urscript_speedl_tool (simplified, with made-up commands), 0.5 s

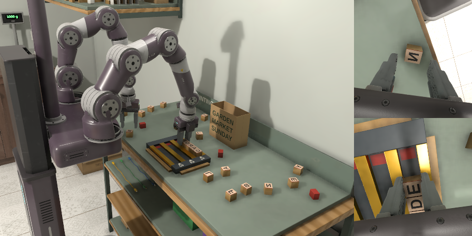R 40 666 1274, -9 98 17, 85 -1 53, 29. L -214 649 1392, 0 100 -1, -100 0 3, 52. Base. Camera 1526, 1 40 92, 100 -2 0

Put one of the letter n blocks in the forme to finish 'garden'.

right: speedl(in_tool([0.000, 0.000, 0.000, 0.00, 0.00, 0.00]), a=5)
right: rq_move(255)
left: speedl(in_tool([0.001, -0.002, 0.034, -0.01, -0.01, 0.02]), a=5)
left: rq_move(126)
set_base([0.000, 0.000, 0.000])
